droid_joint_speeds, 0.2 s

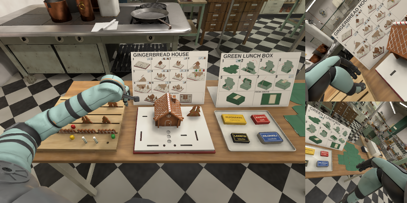R joints 128 107 -105 123 -126 98 -145, 395 -385 1277, -1 0 -100, 91 -42 -1, 81, tips 13 -10 103, 18 89 104, 3 90 105. L joints 24 54 -22 118 59 -106 96, 473 317 1017, 7 1 -100, -93 -37 -7, 20, tips 12 -23 104, 18 -56 105, 3 -56 105. Torso joints 354. Base. Camera 85 30 1487, 65 27 -71, 37 -93 -1

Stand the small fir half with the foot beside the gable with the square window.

[0.00, 0.00, 0.00, 0.00, 0.00, 0.00, 0.00, 0.00, 0.000, 0.000, 0.000, 0.000, 0.000, 0.000, 0.000, 0.000, 0.000, -0.69, 0.54, 0.46, 0.13, -0.03, 0.75, -0.45, 0.75, 0.000, 0.000, 0.000, 0.000, 0.000, 0.000, 0.000, 0.000, 0.000, 0.000, 0.000, 0.000, 0.00]
